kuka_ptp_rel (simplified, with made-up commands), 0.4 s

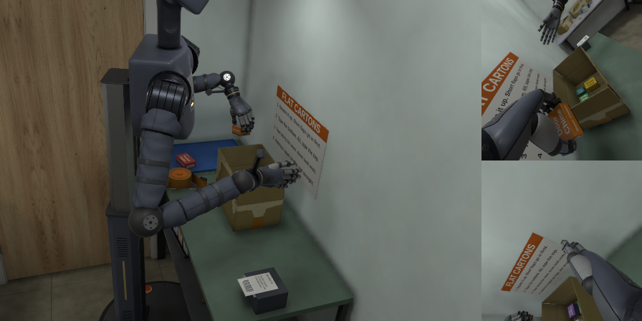R joints -11 33 -19 125 67 -30 63, 410 -48 383, 3 100 -4, 95 -4 -32, 30, tips 56 104 74, 27 143 97, 4 154 102, -18 145 98, -40 125 83. L joints -34 36 37 120 83 -78 -71, 311 384 287, 17 0 -99, -49 87 -9, 67, tips 15 -5 125, 21 -87 126, 4 -86 126, -13 -85 122, -28 -83 109. Torso joints 930. Base. Camera 224 -1395 1153, 5 87 -50, 100 -1 8

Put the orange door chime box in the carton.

R: PTP_REL {A1 0.04, A2 0.01, A3 0.12, A4 0.15, A5 -0.10, A6 -0.17, A7 0.25}
L: PTP_REL {A1 13.18, A2 5.46, A3 -21.43, A4 8.81, A5 -16.19, A6 -0.33, A7 17.17}
L: GRIP(51.6)
SET_torso({t1 -1.3})
